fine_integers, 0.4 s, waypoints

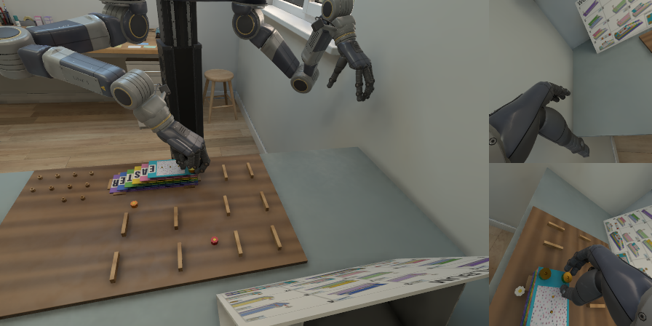R 480 -157 873, 0 -1 -100, 57 82 -1, 26, tips 15 27 124, 24 68 126, 6 68 125, -10 41 65, -21 39 59. L 495 337 1033, 4 1 -100, -99 -10 -4, 96, tips 15 12 123, 21 -106 124, 4 -106 125, -13 -107 122, -28 -104 102. Base. Camera 1000 -305 1311, -67 41 -62, 47 88 8
48018,-15688,87275,-9419,-29950,161,2579,1547,2673,12421,2408,6752,12578,649,6753,12504,-974,4074,6525,-2135,3866,5897,49502,33668,103253,-23100,20808,-346,9600,1509,1200,12309,2108,-10565,12424,399,-10619,12530,-1253,-10686,12156,-2812,-10438,10222,0,0,0

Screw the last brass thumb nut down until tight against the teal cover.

48088,-15649,87254,599,-31418,83,2579,1569,2673,12421,2407,6654,12527,653,6781,12506,-975,3977,6593,-2111,3869,5900,49526,33656,103245,-23100,20809,-341,9600,1501,1196,12309,2112,-10563,12425,397,-10616,12531,-1257,-10690,12154,-2815,-10435,10223,0,1,3
